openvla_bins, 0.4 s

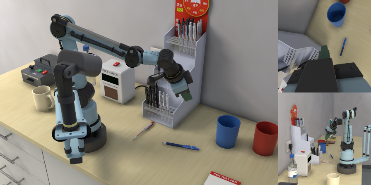R 175 16 1116, 43 57 70, 11 74 -66, 0. Camera 1669, -2 -86 -50

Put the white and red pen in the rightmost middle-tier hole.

132 172 129 108 123 191 103
